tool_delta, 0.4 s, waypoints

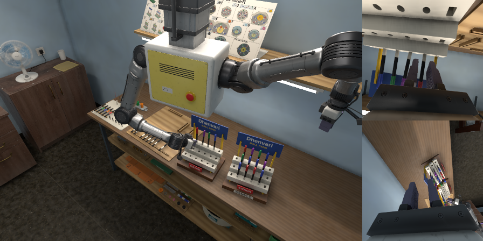R 602 638 740, 0 100 0, -74 0 -67, 24. L 62 1000 1021, 57 58 58, -72 0 70, 21. Base. Camera 1171, -1 63 78, 100 1 0

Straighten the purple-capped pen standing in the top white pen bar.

R500500500 L496466506500499500505
